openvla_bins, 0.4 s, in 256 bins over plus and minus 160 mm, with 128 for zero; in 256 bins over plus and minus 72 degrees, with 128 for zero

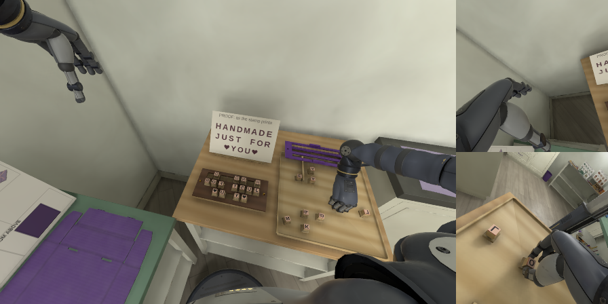R 413 201 661, 0 64 77, -13 77 -63, 6, tips 15 31 125, 15 62 126, 6 43 74, -10 40 67, -21 40 59. L -300 -151 375, 0 64 77, 21 75 -63, 96, tips 15 12 123, 21 -106 124, 4 -106 125, -13 -107 122, -28 -104 102. Base. Camera 665, 0 -64 -77

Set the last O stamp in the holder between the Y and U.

126 116 114 128 128 128 0 130 139 123 130 118 123 128 128 125 128 128 125 128 128 126 128 128 128 128 128 128 255 128 128 128 128 128 128 128 128 128 128 128 128 128 128 128 128 128 128
